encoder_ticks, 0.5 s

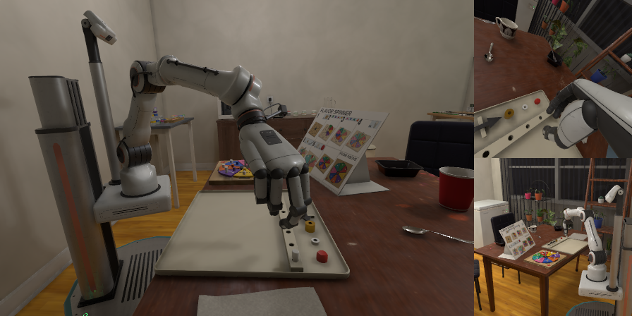R joints 59 29 74 -31 51 18, 424 -651 90, 0 2 -100, 17 -99 -2, 28, tips 21 42 176, 33 91 178, 9 91 178, -14 57 94, -30 56 84. Torso joints 286. Base. Camera 214 -1045 336, 27 93 -26, 96 -29 -4
2717,2384,2894,1695,2624,2248,28,21,42,176,33,91,178,9,91,178,-14,57,94,-30,56,84,286,0,0,2048

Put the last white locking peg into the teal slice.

2743,2481,2772,1662,2654,2277,28,21,41,176,33,92,177,9,92,178,-14,57,94,-30,56,84,286,0,0,2048
